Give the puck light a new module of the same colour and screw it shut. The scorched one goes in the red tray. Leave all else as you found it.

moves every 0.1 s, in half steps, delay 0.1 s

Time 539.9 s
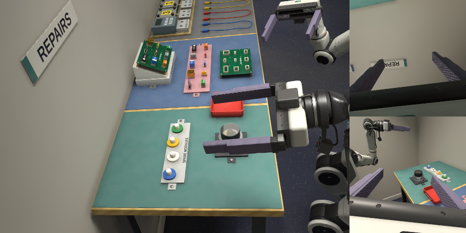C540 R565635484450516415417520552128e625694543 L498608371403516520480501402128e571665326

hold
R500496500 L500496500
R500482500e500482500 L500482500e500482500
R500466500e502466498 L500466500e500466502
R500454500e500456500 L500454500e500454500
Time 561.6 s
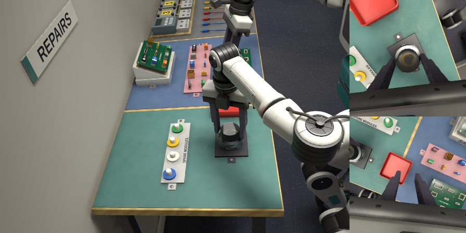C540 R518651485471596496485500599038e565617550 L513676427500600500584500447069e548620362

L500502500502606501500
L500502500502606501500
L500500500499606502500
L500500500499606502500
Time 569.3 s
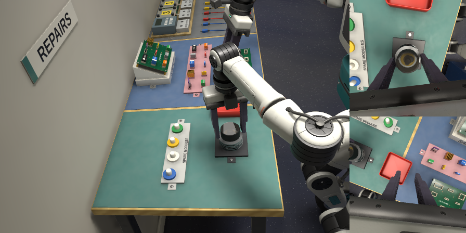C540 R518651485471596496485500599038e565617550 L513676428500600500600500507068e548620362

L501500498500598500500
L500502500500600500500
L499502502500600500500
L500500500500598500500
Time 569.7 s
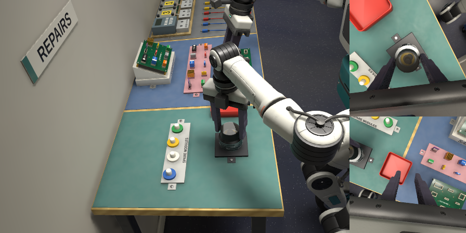C540 R518651485471596496485500599038e565617550 L513676427500600500578500438068e548619362

L500500500502598501500
L500500500502600501500
L500500500500600500500
L498500499500600500500
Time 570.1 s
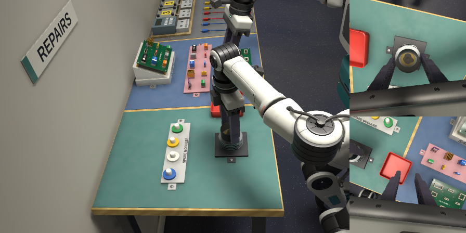C540 R518651485471596496485500599038e565617550 L513676428500600500513500401068e548619362

L500500500500598500500
L500500500500568500500
L500500500500528500500
hold
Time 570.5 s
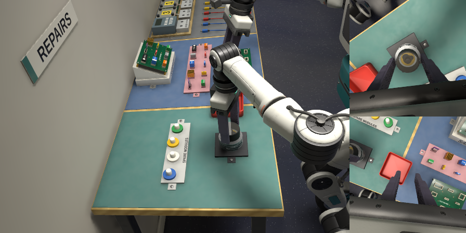C540 R518651485471596496485500599038e565617550 L513676427500600500449500414068e548619362

hold
L500500500500498500460
L500500500500500500460
L500500500500500500460
hold
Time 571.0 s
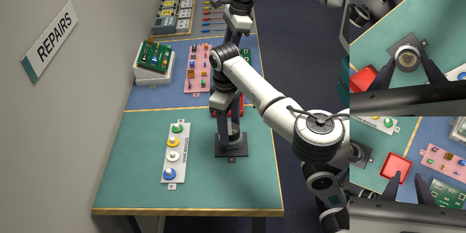C540 R518651485471596496485500599038e565617550 L513676427500600500446500416068e548619362

hold
L500500500500500500490
L500500500500488500490
L500500500500450500490
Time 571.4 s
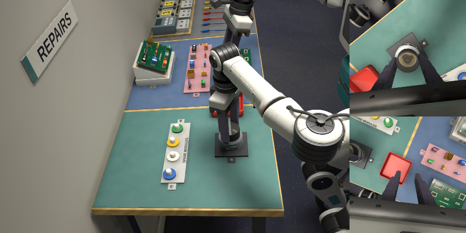C540 R518651485471596496485500599038e565617550 L513676427500600500448500415057e548619362

L500500500500414500500
L500498500500402500500
L500498500500400500500
L500498500500400500500
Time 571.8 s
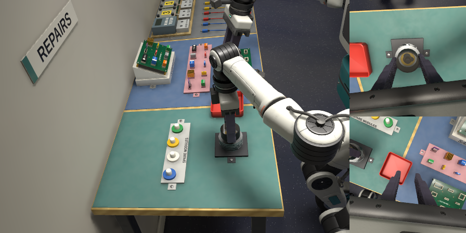C540 R518651485471596496485500599038e565617550 L513676427500600500508500400057e548619362

L500496500500402500500
L500496500500402500500
L500496500500400500500
L500496500500400500500
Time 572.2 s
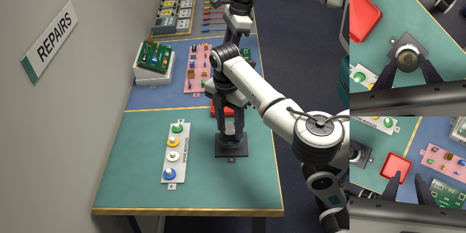C540 R518651485471596496485500599038e565617550 L513676427500600500575500434057e548619362

L500496500500400500500
L500496500500400500500
L500500500500414500500
L502502501500452500500
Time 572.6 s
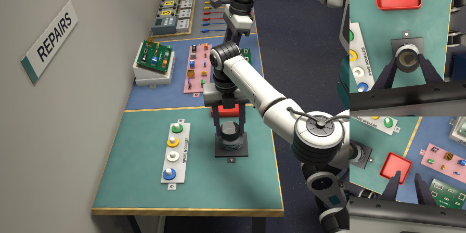C540 R518651485471596496485500599038e565617550 L513675427500600500600500504057e548620362

hold
L500500500
hold
R500500496 L500494500
R500502479500496500500e495488493 L500478500
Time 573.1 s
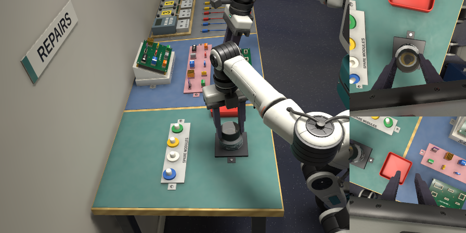C540 R518651485471596496485500599038e565617550 L513675427500600500599500517057e548620362

R499506456500490500500e485482481 L500460496
R501510428500484500500e472488460 L499444486499500502500e501460494
R501514405500480500500e461496438 L493444467500504504500e509452471
R499514393499478502500 L486460433500510513500e522466439
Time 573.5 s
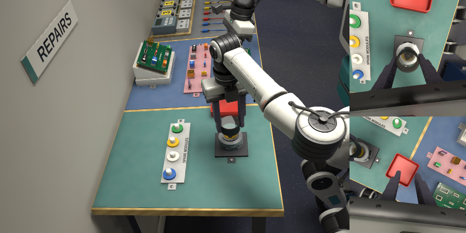C540 R518653475472596494478500597038e561614545 L513667426499600500599501516057e548615361

R499516388497476501500 L483480405500512521500
R499516388499476502500 L480486394499514522500
R499518393499476502500 L480486394498514521500
R495526400499476502500 L481490396498514521500
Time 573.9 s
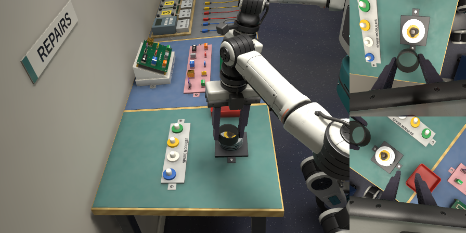C540 R517656450473596488461500592038e552615528 L509661407485599501599515508057e555611343

R492532414498478504500 L482492408497512519500
R493530437496484503500 L487494432497508514500
R493522462497490501500 L492494457498506508500
R495510484 L496498482
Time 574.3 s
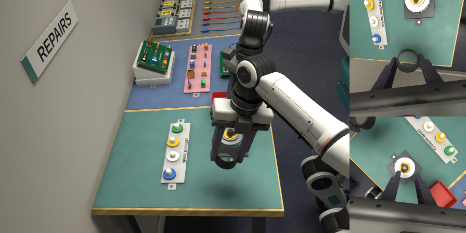C540 R516662431474595484447500585038e548617514 L505659387471596501596529498057e567613327

L500500496499500502500
L500500500
hold
R500504500500500500496
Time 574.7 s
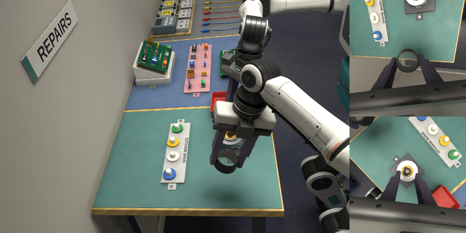C540 R516664429474595483445500583038e548618512 L505658385469595501595531497057e569613326

R496516498
R493526496
R490536493
R489540492499500502500
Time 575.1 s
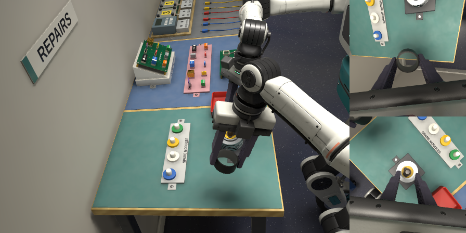C540 R515667429474595483445500583038e548620512 L505658385469595501595531497057e569613326

R490536493
R494528494
R496512498
hold
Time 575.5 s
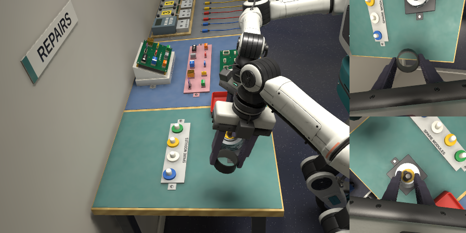C540 R513675427474595482445500583034e548624511 L505658385469595501595531497057e569613326

hold
R500500500
R500500500500500500466
hold
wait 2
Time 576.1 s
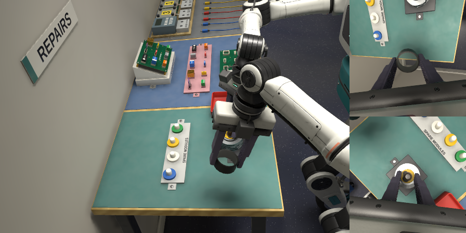C540 R513675427473595482445500583034e548624511 L505658385469595501595531497057e569613326

hold
hold
R500494500
R500478500
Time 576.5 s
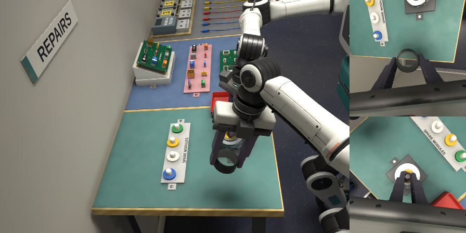C540 R513675427473595482445500583016e548624511 L505658385469595501595531497057e569613326

R501464507500502500500
R501460528500506500500
R501468553501510498500
R502490581501516498500
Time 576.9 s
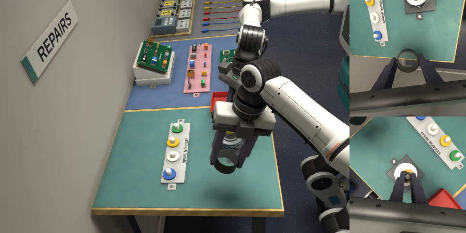C540 R513668430473595483447500585016e548620513 L505658385469595501595531497057e569613326

R500508600500522500500
R502516610501524498500
R503518608501522498500
R502518601501522498500
